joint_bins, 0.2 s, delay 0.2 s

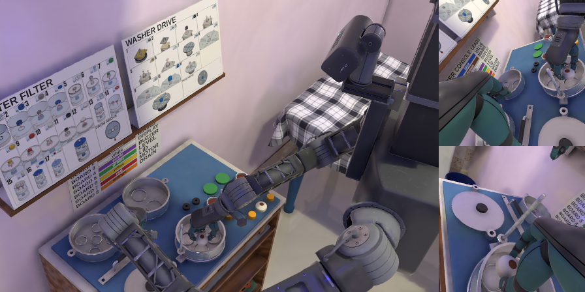R joints 28 18 -61 98 11 -65 38, 477 37 95, 2 0 -100, 89 45 2, 20, tips 15 23 124, 15 70 125, 7 45 67, -10 42 59. L joints 51 40 -46 79 86 -74 -50, 602 213 245, 0 0 -100, -29 96 0, 96, tips 15 12 123, 21 -106 124, 4 -106 125, -13 -107 122. Torso joints 456. Base. Camera 156 933 1390, 23 -69 -68, -93 -37 7

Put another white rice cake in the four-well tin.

126 127 126 119 124 137 129 13 128 128 128 128 128 128 128 128 128 128 128 128 128 128 128 128 128 128 128 255 128 128 128 128 128 128 128 128 128 128 128 128 128 128 128 128
